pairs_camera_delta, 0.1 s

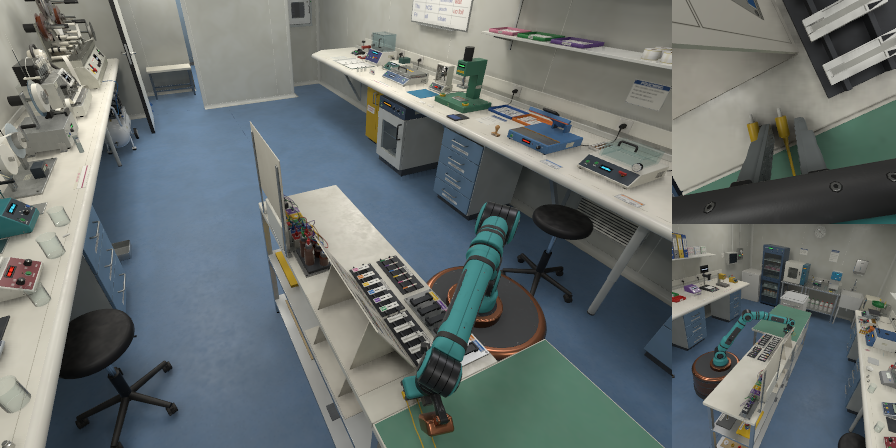R 224 473 989, -5 60 80, 98 -11 15, 24. Camera 981, -1 -81 -59

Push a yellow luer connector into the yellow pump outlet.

position x=+0 y=+0 z=+1 rotation rx=-0.4 ry=+0.1 rz=-0.1 grip=-24
